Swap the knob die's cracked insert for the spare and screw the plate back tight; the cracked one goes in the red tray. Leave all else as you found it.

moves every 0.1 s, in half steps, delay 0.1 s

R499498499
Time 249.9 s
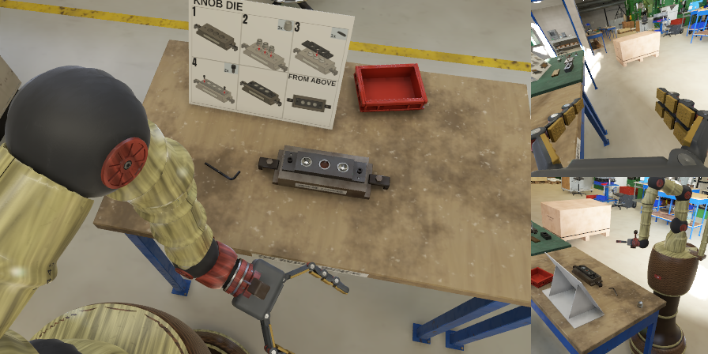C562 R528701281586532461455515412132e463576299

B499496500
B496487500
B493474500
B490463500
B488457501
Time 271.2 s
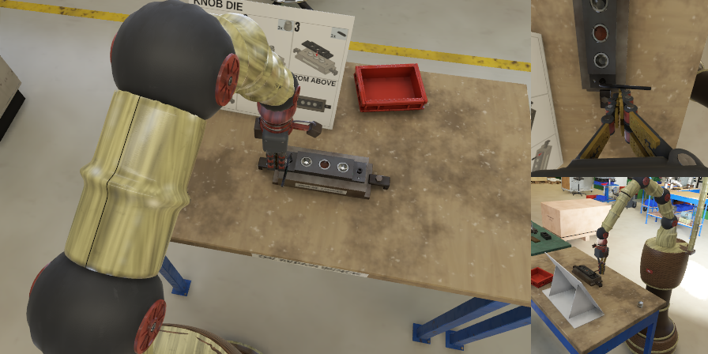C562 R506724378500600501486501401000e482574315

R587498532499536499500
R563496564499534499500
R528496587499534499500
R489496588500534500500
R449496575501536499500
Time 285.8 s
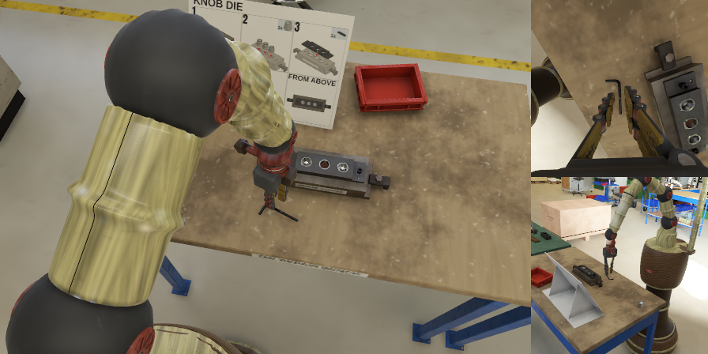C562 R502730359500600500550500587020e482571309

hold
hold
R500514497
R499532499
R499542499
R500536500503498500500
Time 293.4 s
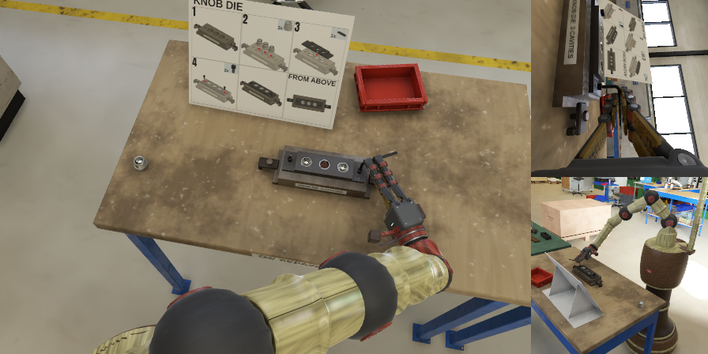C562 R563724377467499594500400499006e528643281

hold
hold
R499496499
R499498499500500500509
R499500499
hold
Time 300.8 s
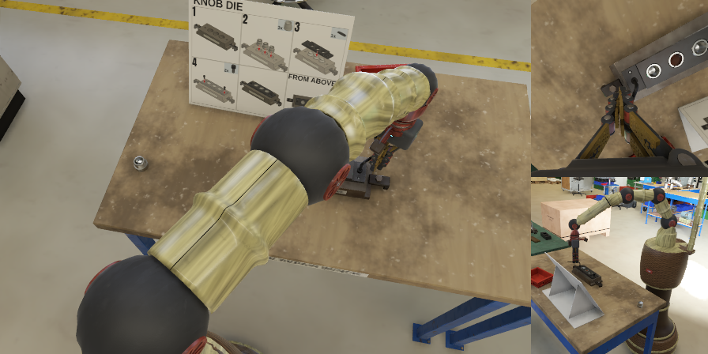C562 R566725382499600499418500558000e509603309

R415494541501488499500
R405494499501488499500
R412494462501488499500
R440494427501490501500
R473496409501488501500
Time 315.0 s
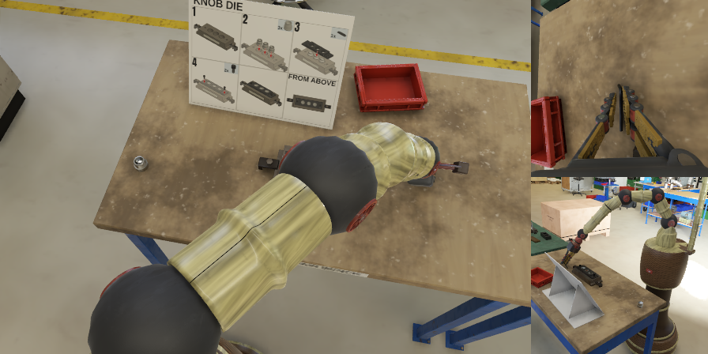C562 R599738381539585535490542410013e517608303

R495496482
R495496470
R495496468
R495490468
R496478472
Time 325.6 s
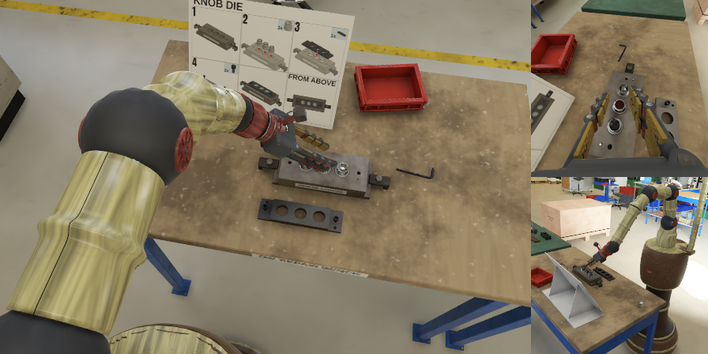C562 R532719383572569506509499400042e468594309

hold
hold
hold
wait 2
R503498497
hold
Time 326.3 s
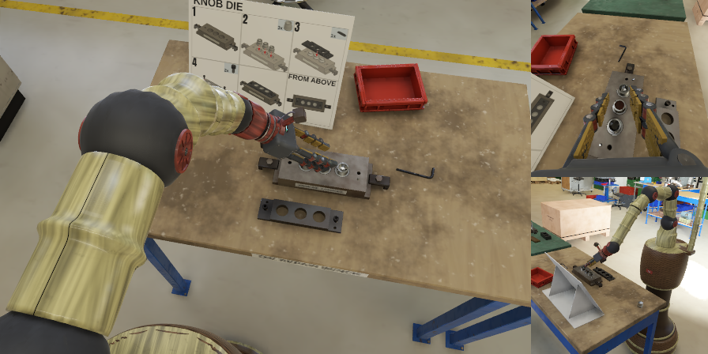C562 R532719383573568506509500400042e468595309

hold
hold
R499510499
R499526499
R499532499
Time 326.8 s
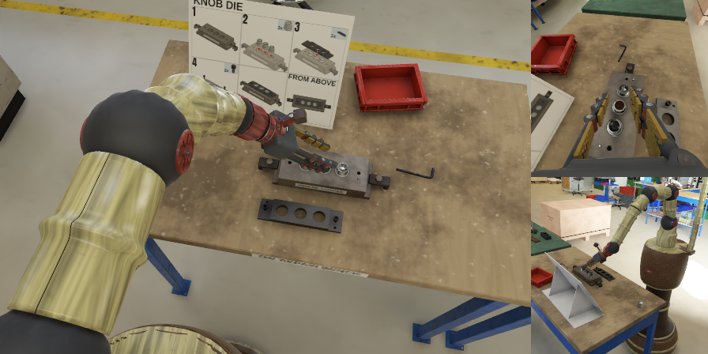C562 R532721383573568506509500400042e468595309

R500526500
R499520499
R500516497
R500508497
R500502497
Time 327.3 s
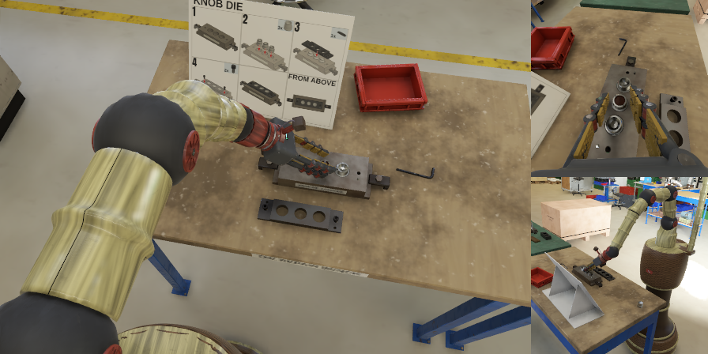C562 R532727383573568506509500400042e468600312

hold
R500496497500500500460
hold
hold
hold
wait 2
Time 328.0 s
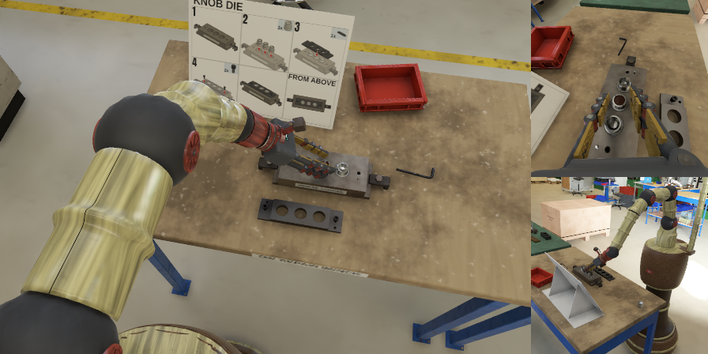C562 R532727383573568506509500400038e468600312

hold
R500498497
hold
hold
hold
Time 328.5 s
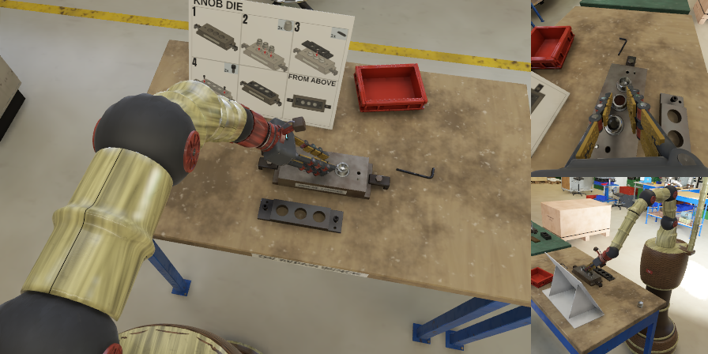C562 R532727383573568506509500400028e468600312

hold
R500486497
R500474497
R500462497501502501500
R503458500504506501500
R507466507511516505500
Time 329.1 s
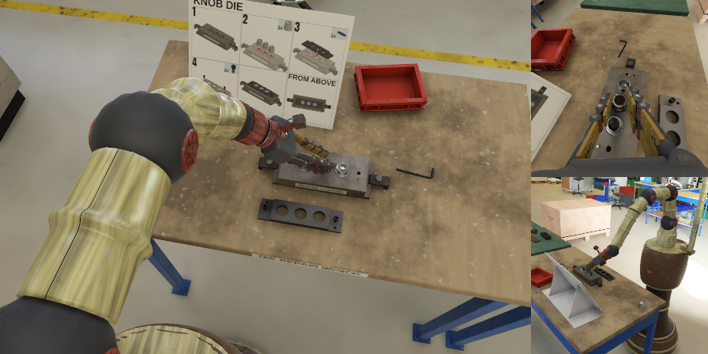C562 R532724383573568506508500400028e468598311

R512478517520528511500
R518486525529542516500
R522488529535552519500
R525488529539556520500
R524490528539558520500
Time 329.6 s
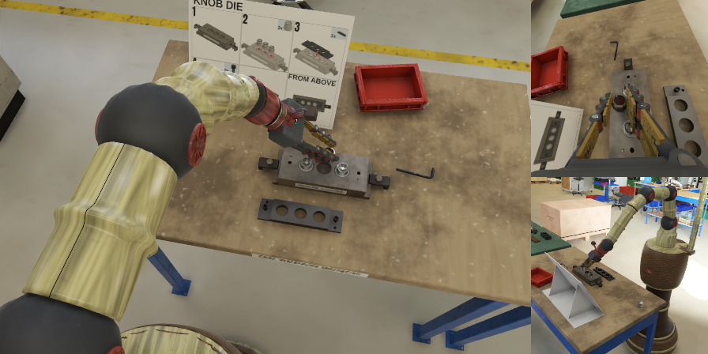C562 R536719387566575500480518404028e471596312

R525490529537558519500
R524490530537558519500
R525492529536560517500
R525492529536560517500
R525492529536562517500
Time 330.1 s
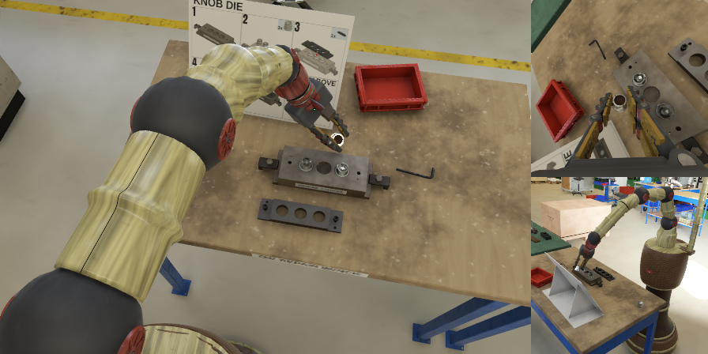C562 R542718395551586496432537436028e479598316

R525492532536562517500
R525492532533562517500
R524494530533562517500
R524494530533564517500
R524494530533564517500
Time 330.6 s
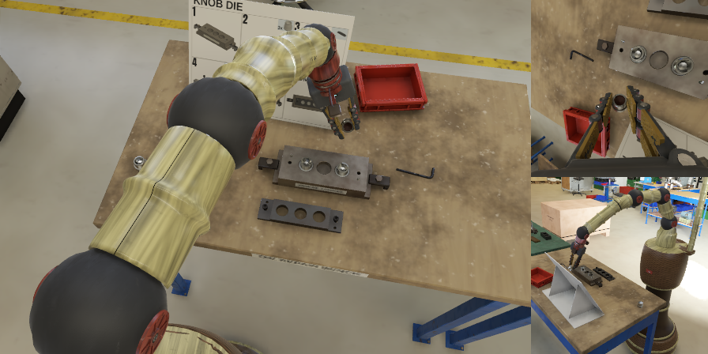C562 R548717404535594499407535493028e487602319

R526494530530564517500
R525494532530564517500
R524494530529564519500
R524494530529564519500
R524494530528566520500
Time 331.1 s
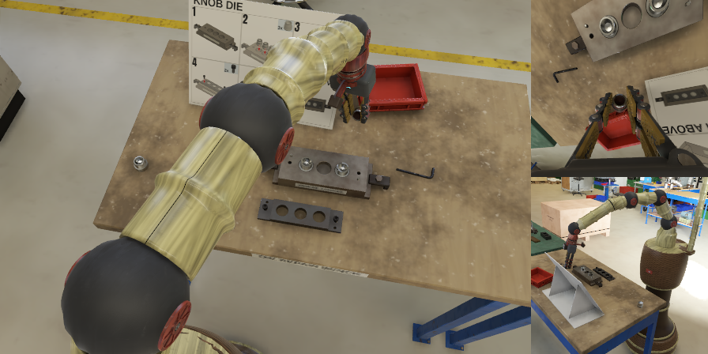C562 R555717412521597508416514552028e495607321

R525494532529566522500
R525494532529564522500
R524494530526564522500
R524494530525564523500
R524496530525566523500
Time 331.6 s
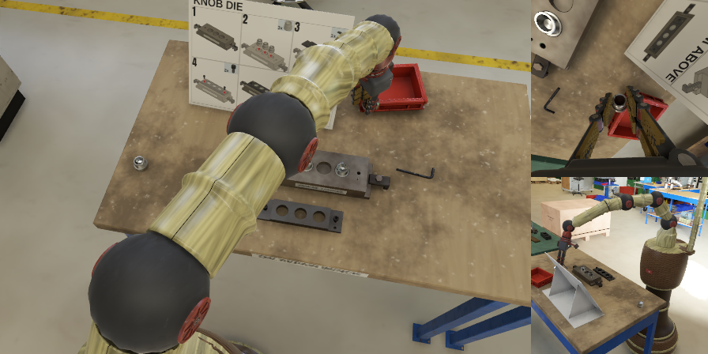C562 R561717420511597521458485590028e503612321

R525494532526566525500
R524494530525564526500
R525494529525562526500
R524494530525562526500
R524494530525564529500
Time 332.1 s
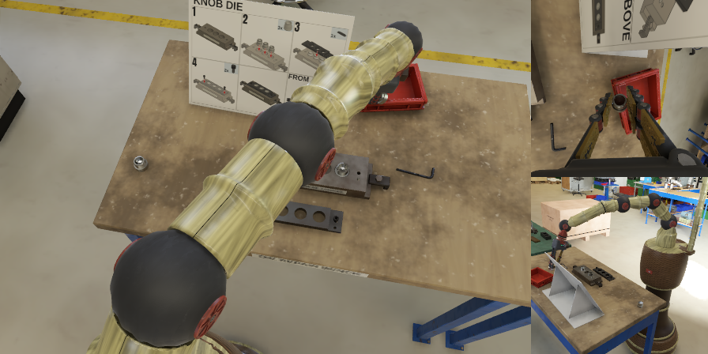C562 R568717429505593536517463591028e509617321

R524496530524564530500
R525494532525562532500
R524496530525560532500
R524496530525560532500
R524496530525560532500
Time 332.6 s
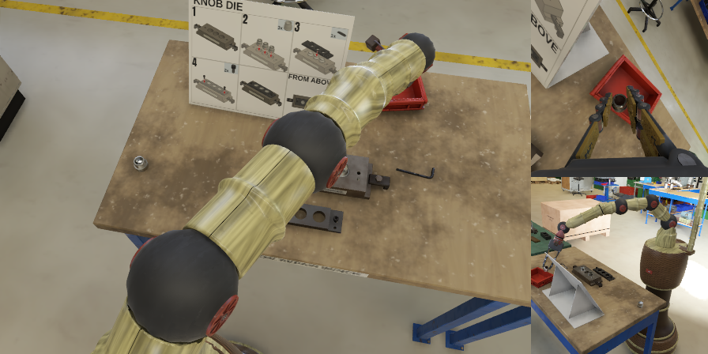C562 R574717437505585552571460558028e513621321

R524496530525560535500
R525498529527560536500
R525500529527558536500
R524498530527556536500
R518498525522546532500
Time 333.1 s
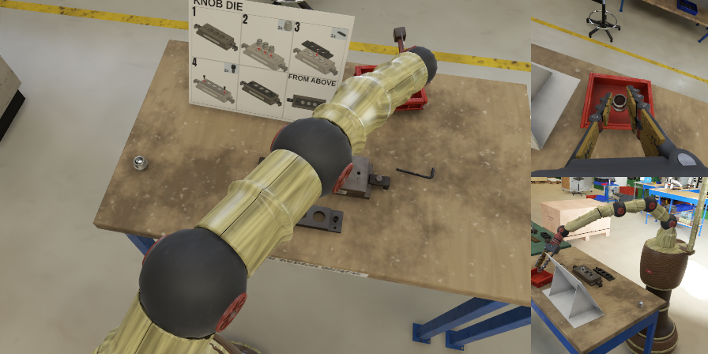C562 R581717446510575566598481506028e515626322

R513498518518536525500
R506496508510520512500
hold
R497494497501502499500
hold
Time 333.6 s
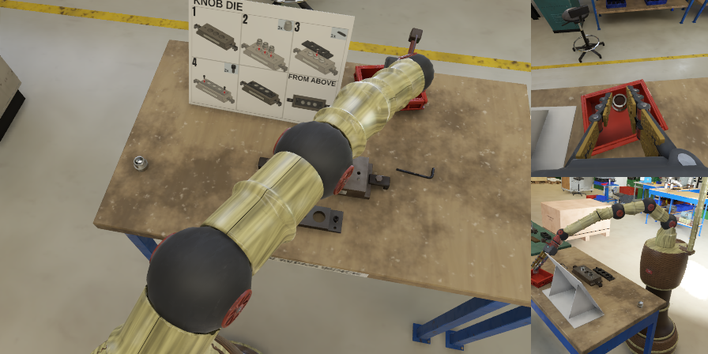C562 R585718450515569571598500479028e516629323

hold
hold
R496496496
R496498496
R497512494
R496528493
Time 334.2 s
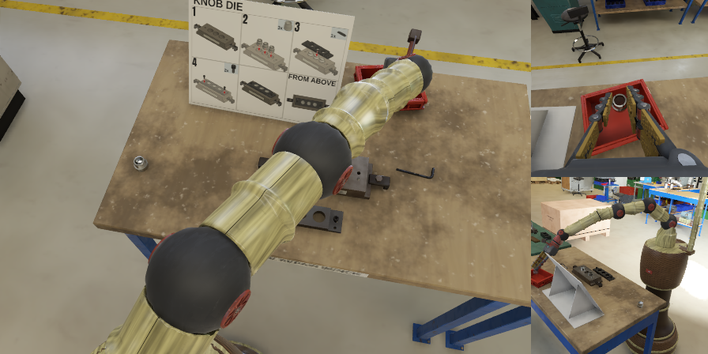C562 R585718450516568571598500478028e516629323

R496546493
R496550496
R497544497
R497534497
R497522494
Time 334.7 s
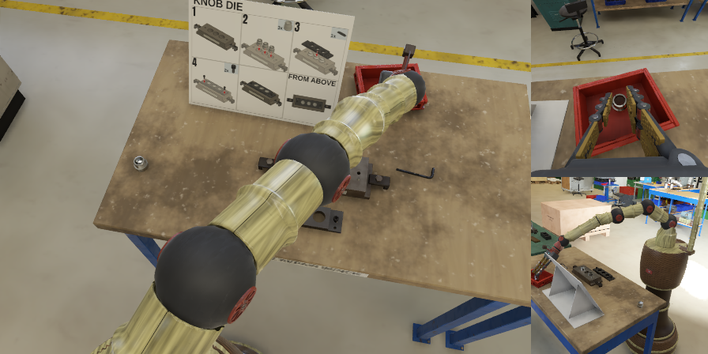C562 R585730450516568571598500478028e516637324

R497518494
hold
hold
R496506496499500501514
hold
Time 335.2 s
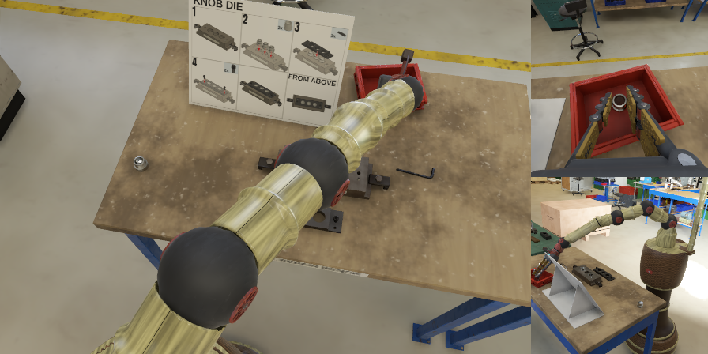C562 R585733450516568572598500479028e517641324

hold
hold
hold
hold
hold
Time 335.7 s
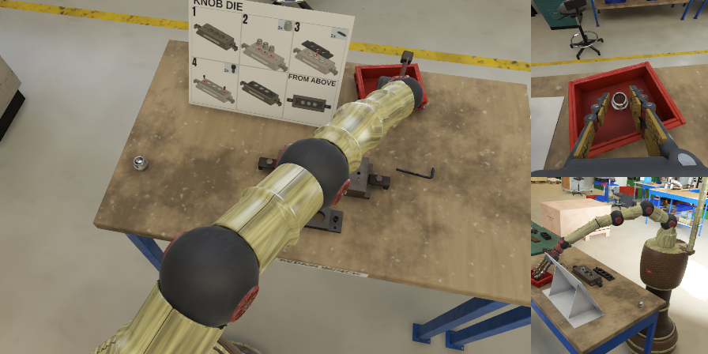C562 R585734450515569571598500479043e517641324

hold
R497490497
R497470497
R496444496500498497500
R491424492496490493500
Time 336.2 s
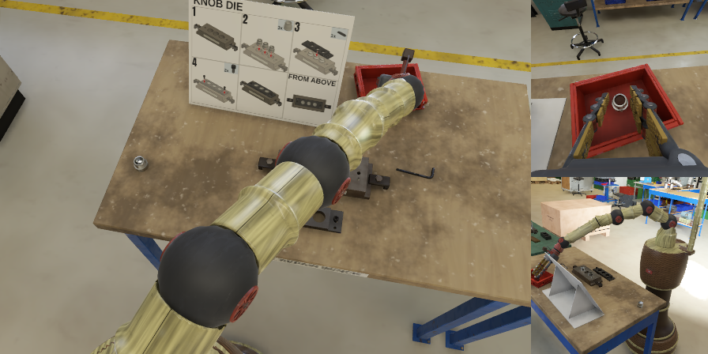C562 R585731450516568571598500479042e517640324

R481420485490480488500
R471416478482464478500
R459418473475452468500
R452420469470444464500e480438498
R447426466470442464500
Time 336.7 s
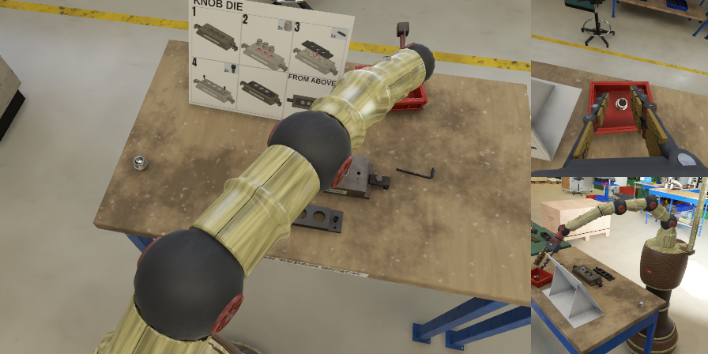C562 R579711446511575565598481506042e514622322

R441430464470440464500
R438430464472438466500
R432434464472436466500
R431440463472436466500
R427444461473436467500
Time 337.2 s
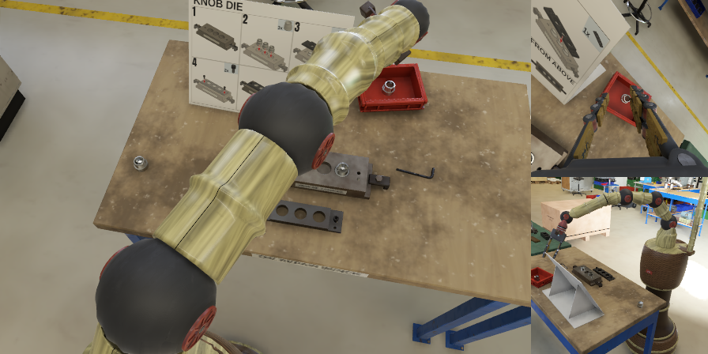C562 R564695437505586551571461559042e506604319

R424446462473436467500
R421450462475434468500
R418454462475432468500
R415460462475432468500
R415462462476432467500
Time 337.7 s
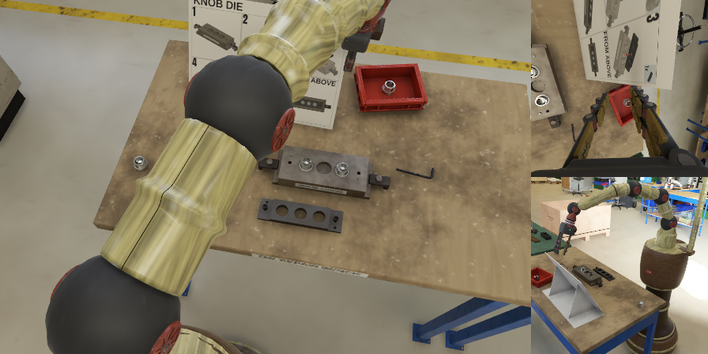C562 R545683428508593536516464592042e494589315

R412466462475432468500
R411468461475430468500
R410472462475430471500
R410474462476430470500
R410480462476430470500
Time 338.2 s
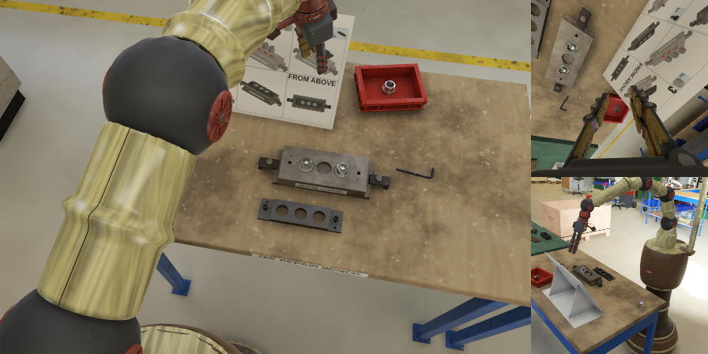C562 R524676419516596524453486587042e479577309

R408484463476428470500
R408486463476428472500
R414490466478434474500
R444492478485458484500
R478496491493482493500
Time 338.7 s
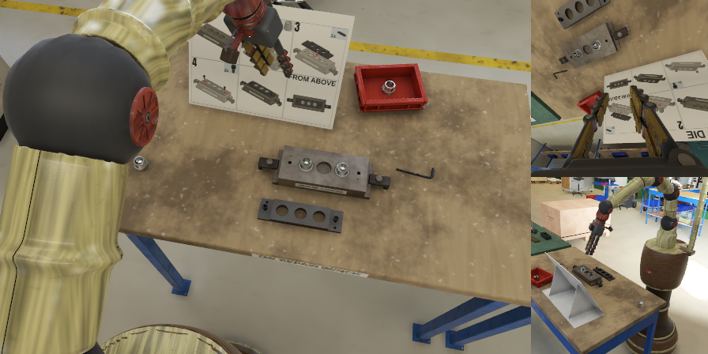C562 R502673410528594520413516546042e466569301

R500498497
hold
hold
hold
hold
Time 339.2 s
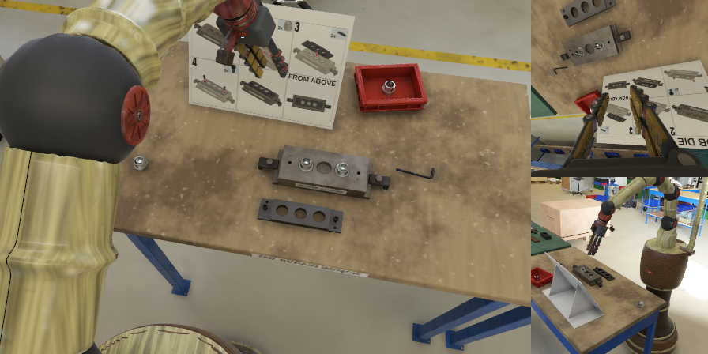C562 R501673410528594519411518542042e464569300

R500496497
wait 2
R464496486491474489500
R430496473484446476500
R404496465479430470500
R405500464478428471500
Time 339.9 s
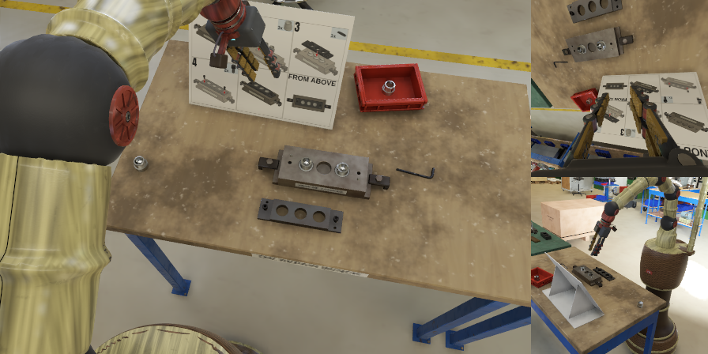C562 R494673408532593519407527526042e460567298

R410506468478430471500
R411512469478430471500
R411516469478430471500
R411514472478430471500
R414520472479432472500
